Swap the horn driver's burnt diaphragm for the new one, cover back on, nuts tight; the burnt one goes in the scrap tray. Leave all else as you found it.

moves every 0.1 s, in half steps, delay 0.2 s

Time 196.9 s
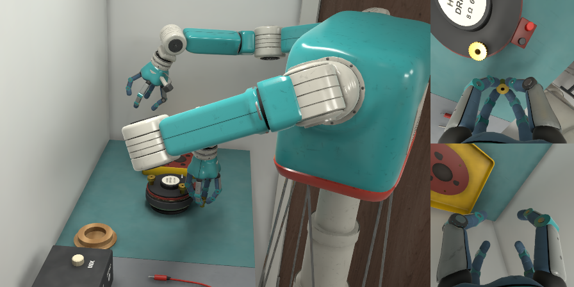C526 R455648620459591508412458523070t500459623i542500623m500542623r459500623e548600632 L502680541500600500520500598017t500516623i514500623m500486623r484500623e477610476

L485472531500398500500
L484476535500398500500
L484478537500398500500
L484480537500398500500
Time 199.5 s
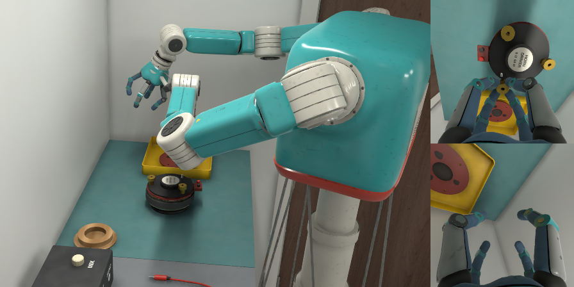C526 R455647622459591508412458523070t500459623i542500623m500542623r459500623e548600633 L488671572499600500444500417017t500516623i514500623m500486623r484500623e493620500

R504496517 L502512498
L502510498500500498500
L502510500
L502510500500510500500
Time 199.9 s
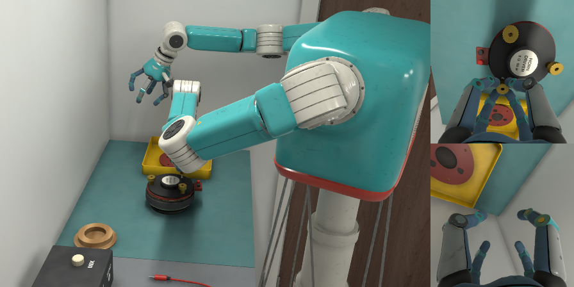C526 R456647630459591508412458523070t500459623i542500623m500542623r459500623e550599635 L489675571499600500444499417017t500515622i514500623m500485623r484500623e494622500

L502504498500550502500
L502498498502590500500
L502498498502608500500
L502498498500612500500
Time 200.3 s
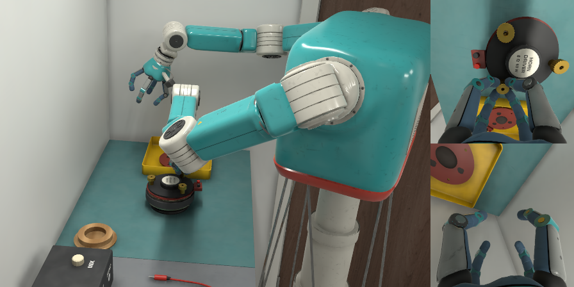C526 R456648630459591508412458523070t500459623i542500623m500542623r459500623e550599635 L488677572500600500431500428017t500515622i514500623m500485623r484500623e493621500

L502498498500612502500
L502498498500612500500
L502498498500612500500e492486500
L502498498502612500500
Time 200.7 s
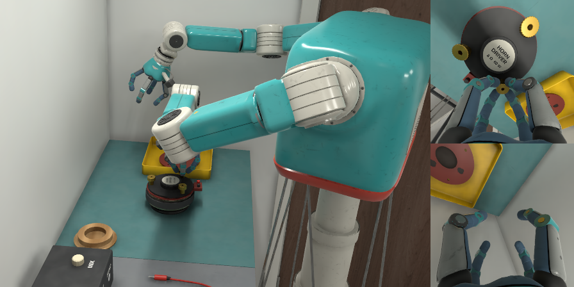C526 R456648630459591508412458523070t500459623i542500623m500542623r459500623e550599635 L488677571500600500400500503017t500515622i514500623m500485623r484500623e489616500

L502498498502612500500
L502498498500612502500
L502498498500612502500
L502498498500610500500
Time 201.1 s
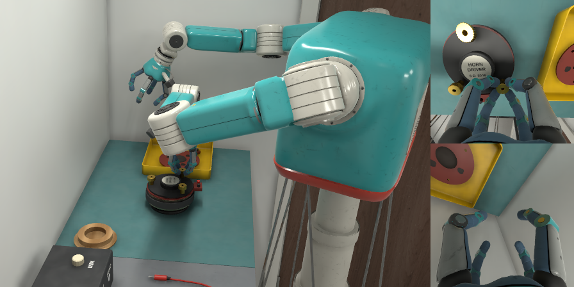C526 R456648630459591508412458523070t500459623i542500623m500542623r459500623e550599635 L488677571500600500436500577017t500515622i515500623m500485623r485500623e487612500

L502498498500612500500i489501495r511501495
L502500498502612500500
L504498499502612500500
L504498499500612500500
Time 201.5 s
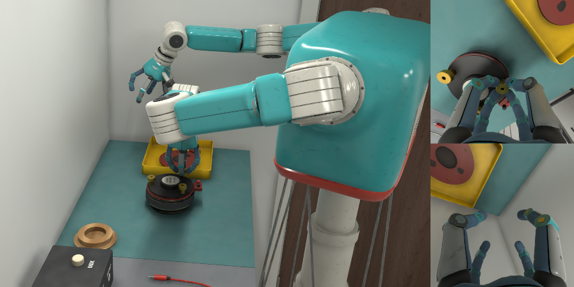C526 R456648630459591508412458523070t500459623i542500623m500542623r459500623e550599635 L488677572500600500516500599017t500515622i515500623m500485623r485500623e485607502

L504500501500612500500
L504498501500612500500i488501494r511501495e501494504
L504498499502612500500
L504500499502614500500
